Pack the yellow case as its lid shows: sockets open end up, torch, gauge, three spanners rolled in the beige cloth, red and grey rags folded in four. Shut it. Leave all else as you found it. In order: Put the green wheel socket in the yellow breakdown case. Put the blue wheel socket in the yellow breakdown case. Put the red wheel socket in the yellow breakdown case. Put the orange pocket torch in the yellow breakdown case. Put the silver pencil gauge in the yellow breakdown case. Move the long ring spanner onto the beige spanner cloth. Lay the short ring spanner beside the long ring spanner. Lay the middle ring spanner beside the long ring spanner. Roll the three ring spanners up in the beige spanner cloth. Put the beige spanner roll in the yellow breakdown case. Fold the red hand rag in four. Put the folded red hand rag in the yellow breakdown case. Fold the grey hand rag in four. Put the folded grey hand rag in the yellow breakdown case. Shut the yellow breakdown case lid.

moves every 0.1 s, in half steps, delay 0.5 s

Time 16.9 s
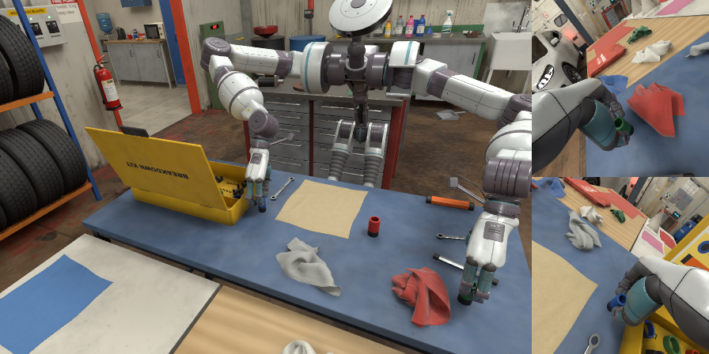C531 R486653472500600500461500408028t522533653i530580655m506582654e445555591 L605653372500600500550500587032t522469653i530418655m506416654e695599480

Rm500495500 Lt500494499i500507499m500502499
Rt500504499m500499499 Lt500489497i500510497m500504498
Rt501510498i500495499m500499499 Li500507498
Rt501515496i500492498m500498498 Lt500490498m500505499
R500500500t501515496i500491497m500496498
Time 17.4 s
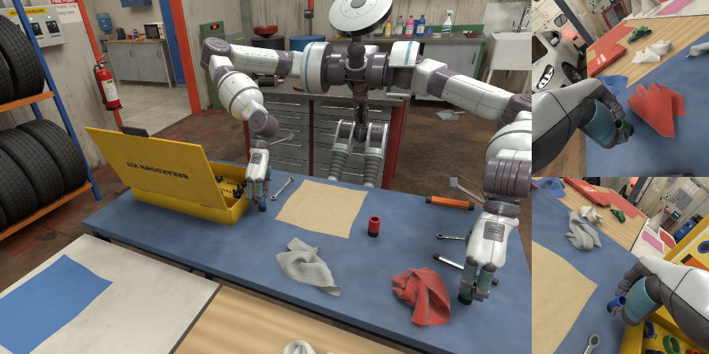C531 R486653472500600500461500408023t521533653i530577655m506575655e445555591 L605653372500600500550500587025t522465653i530420655m506420655e695599480

Rt500509498i500494498m500497499 Li500506499
hold
hold
Rt501509498
L500498500
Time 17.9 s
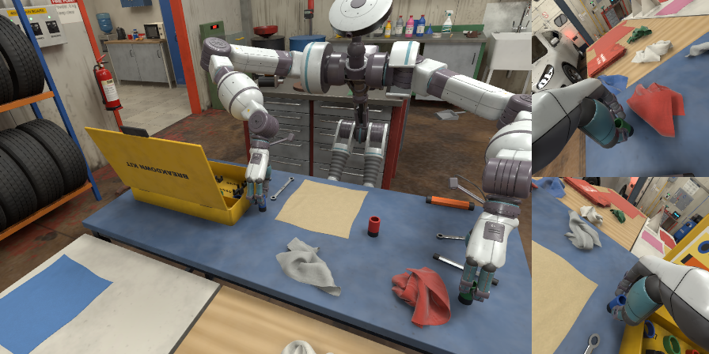C531 R486653472500600500461500408019t522535653i530576655m506573655e445555591 L605654372500600500550500587021t522463653i530423654m506421654e695599480

R500494500 L500488500
R500488500 L500474500
R500474500 L500450500t501490497i499506498m501505498
R500462500 L500432500t501491497i499505498
R500448500i499493498m501497498 L498418501t501489497i499506498
